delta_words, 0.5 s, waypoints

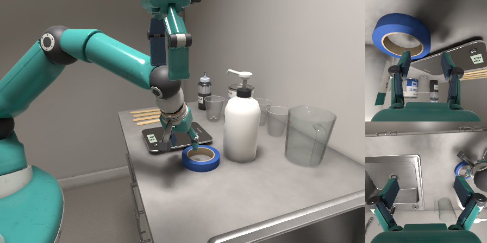R -24 73 354, 0 100 0, -33 0 95, 96. L -2 336 620, 17 88 43, -93 0 36, 56. Camera 396, -1 40 92, 100 2 0

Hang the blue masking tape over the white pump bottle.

R right 0 L right 4 down 32 away 9 tipaway 0
